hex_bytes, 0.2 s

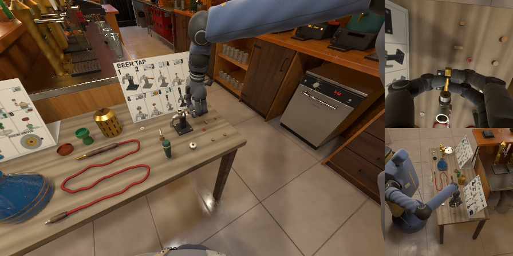R 5 455 561, -8 100 2, 52 6 -85, 4, tips 0 -17 158, 15 12 160, -15 8 159. Head 2 45. Camera 538, 0 71 71, 100 0 0

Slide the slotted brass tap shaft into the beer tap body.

7C87F680B8087C7803FFF800800800800800800800800800800800
